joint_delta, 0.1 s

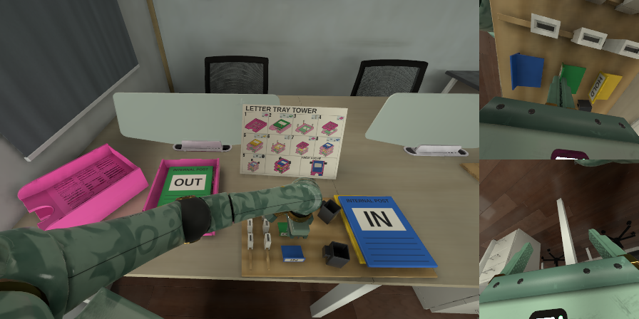R joints -45 -3 19 122 39 -59 -8, 169 -326 725, 41 0 -91, -2 100 -1, 110. L joints 52 -3 -67 60 73 -104 17, 467 -28 789, 0 0 -100, 94 33 0, 2. Torso joints 364. Base. Head 20 44. Camera 134 28 1404, 68 25 -69, 34 -94 0

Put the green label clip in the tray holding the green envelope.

L501506503521511480516498 E500501
